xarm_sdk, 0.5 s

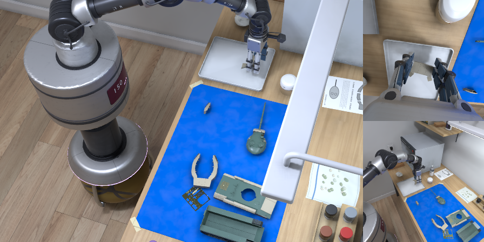R 606 264 62, 0 -1 -100, -10 -100 0, 57. Camera 913 -1025 1657, -25 50 -83, 94 35 -8
arm.set_servo_cartesian([605.6, 264.2, 62.3, 179.7, -0.2, -5.6])
arm.set_gripper_position(407)

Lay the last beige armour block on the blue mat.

arm.set_servo_cartesian([571.7, 154.5, 70.1, 179.7, 0.2, -8.0])
arm.set_gripper_position(342)
